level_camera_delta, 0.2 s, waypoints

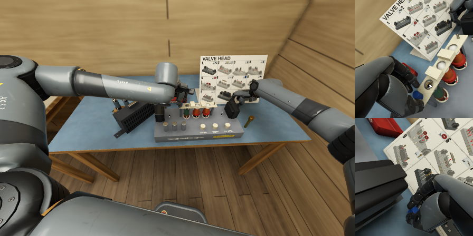R 363 509 551, 1 100 0, -48 0 88, 6, tips 17 36 123, 25 58 124, 6 60 124, -14 43 56. L 19 392 449, 0 100 1, -36 1 -93, 23, tips 17 -27 123, 25 -67 125, 6 -67 125, -13 -40 66. Camera 1358, 0 75 66, 100 0 0

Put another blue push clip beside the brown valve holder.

R500500500500500500494t501511496i500494498m500494497r500500500 L500511500500500500492t500496500i500504499m500502500
